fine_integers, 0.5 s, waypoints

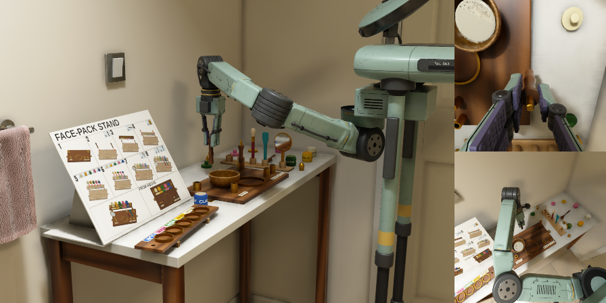R 705 96 941, 1 -1 -100, 100 -1 1, 19. Base. Camera -208 1742 1324, 45 -87 -22, -89 -46 0
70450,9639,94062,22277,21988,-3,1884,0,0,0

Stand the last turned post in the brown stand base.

67461,21887,93299,22320,22032,2,944,-9,19,-1
